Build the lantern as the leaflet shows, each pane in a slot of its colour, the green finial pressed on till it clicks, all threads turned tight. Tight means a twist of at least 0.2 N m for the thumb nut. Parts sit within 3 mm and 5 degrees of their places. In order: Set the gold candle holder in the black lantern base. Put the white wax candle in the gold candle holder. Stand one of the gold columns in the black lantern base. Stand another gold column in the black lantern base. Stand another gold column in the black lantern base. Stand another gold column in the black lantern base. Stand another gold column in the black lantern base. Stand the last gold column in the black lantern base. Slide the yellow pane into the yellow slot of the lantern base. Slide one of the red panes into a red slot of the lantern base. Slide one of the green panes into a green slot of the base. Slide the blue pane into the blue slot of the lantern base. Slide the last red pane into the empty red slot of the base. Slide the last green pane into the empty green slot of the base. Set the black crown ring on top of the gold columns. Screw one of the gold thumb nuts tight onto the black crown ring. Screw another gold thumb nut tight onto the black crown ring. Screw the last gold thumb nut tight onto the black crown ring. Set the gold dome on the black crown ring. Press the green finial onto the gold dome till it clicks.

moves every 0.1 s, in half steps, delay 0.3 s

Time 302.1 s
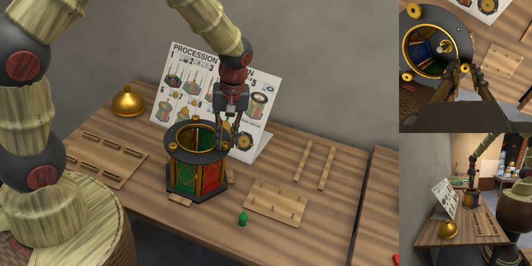C540 R529682458500600501599500486023e466542413

R497498503501610503500
R497496503502612501500
R497496503502612501500
R497498503502610501500
R497498503502610501500
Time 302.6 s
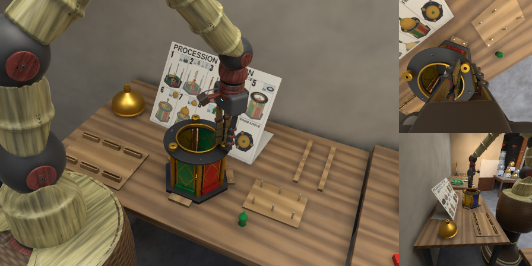C540 R529682458500600501547500412023e467542413

R498498504502610501500
R499498502502612501500
R499496502500612500500
R499496502500610500500
R499498502500610500500
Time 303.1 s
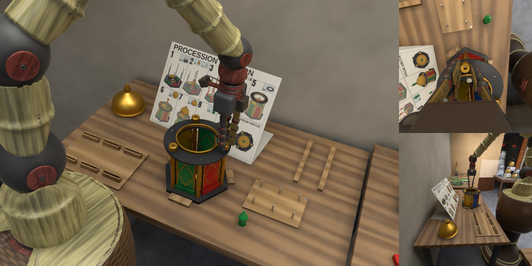C540 R529682458500600501438501421023e467542413

R499498502500612500500
R499498502500612500513
R499496502500610500500
R500496500500602500500
R500496500500564500500
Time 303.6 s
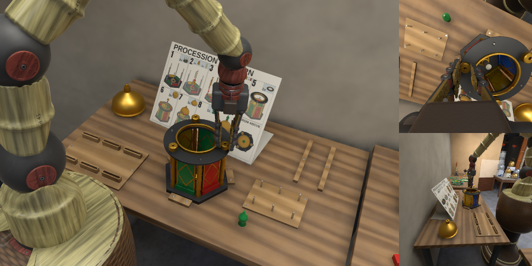C540 R529682458500600500401500515023e467542413

R498498499500524500500
hold
hold
hold
hold
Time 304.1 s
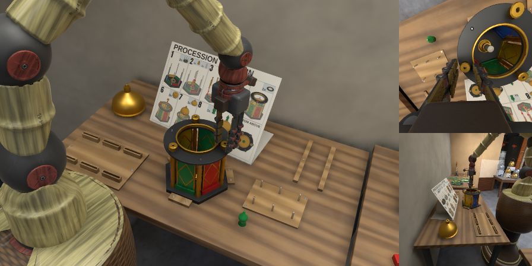C540 R529683459500600500427500568036e467542413

R498496499500450500500
R498496499500400500500
R499496497503382499500
R499496497503380499500
R499496497500380500500
R498496499500380500500
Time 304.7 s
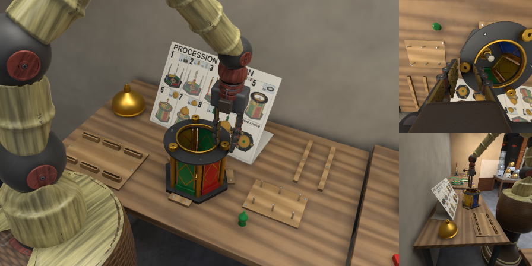C540 R529682459500600500404500527036e467542413

R498498499501382498500
R498498499501382498500
R499496497500380500500
R499496497500380500500
R498496499501382498500
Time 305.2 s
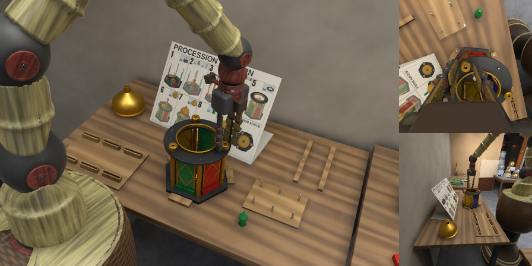C540 R529682459501600501434501425036e466542413

R498496499501382498500
R498496499500380500500
R499498497500380500500
R499498497500382500500
R499498497501382498464
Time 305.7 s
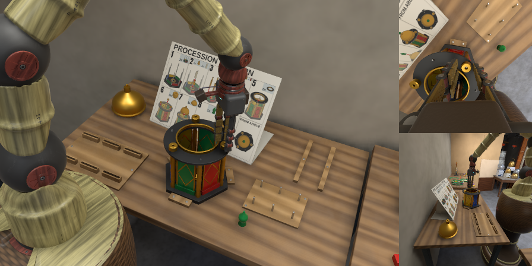C540 R529682459500600501540501408036e466542413

R498496499501380498500
R496496498500388500500
R498496499500432500500
R498498499500476500500
hold
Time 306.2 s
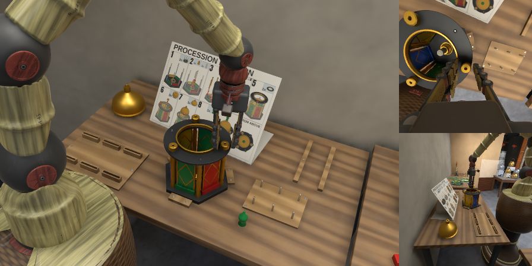C540 R529682459500600501600500496036e467542413

hold
hold
hold
R496498498500544500500
R496498498500588500500
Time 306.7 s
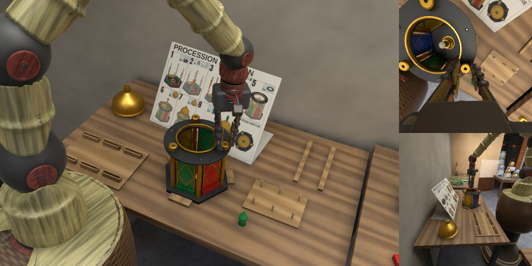C540 R529682459499600501599500516024e467542413

R496498498500606500500
R496498498499608502500
R496498500499608502500
R496498500502608501500
R496498500502608501500
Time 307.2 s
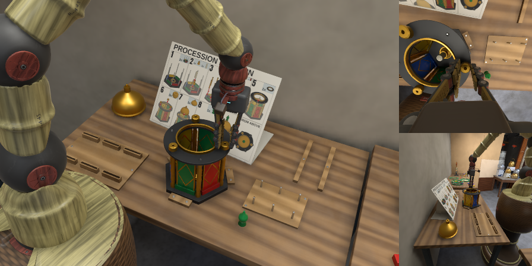C540 R529682458500600501590500456023e466542413

R496498500502604501500
R496498500501584503500
R495498502501562503500
R497498503502554501500
R497498503502552501500
